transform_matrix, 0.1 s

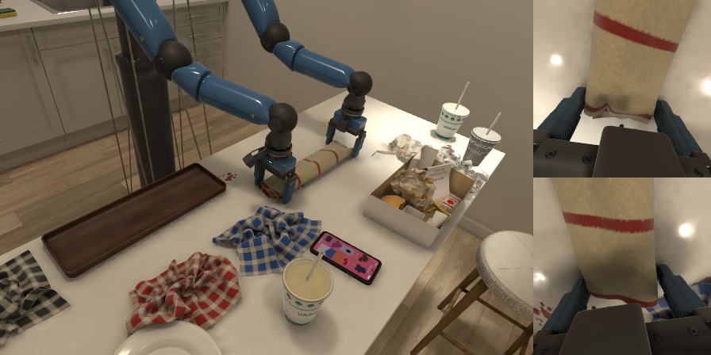R 605 -65 936, 0 1 -100, 100 -1 0, 94. L 616 274 937, 0 -1 -100, -100 1 0, 94. Base. Camera 1043 -650 1560, -49 61 -63, 73 67 9
right matrix: 0.006 1.000 0.001 0.605 1.000 -0.006 0.005 -0.065 0.005 0.001 -1.000 0.936; gripper: 0.094
left matrix: -0.005 -1.000 0.001 0.616 -1.000 0.005 -0.006 0.274 0.006 -0.001 -1.000 0.937; gripper: 0.094
base: 0.000 0.000 0.000

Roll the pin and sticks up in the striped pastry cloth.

right matrix: 0.006 1.000 0.001 0.607 1.000 -0.006 0.005 -0.065 0.005 0.001 -1.000 0.933; gripper: 0.088
left matrix: -0.005 -1.000 0.001 0.617 -1.000 0.005 -0.006 0.273 0.006 -0.001 -1.000 0.933; gripper: 0.088
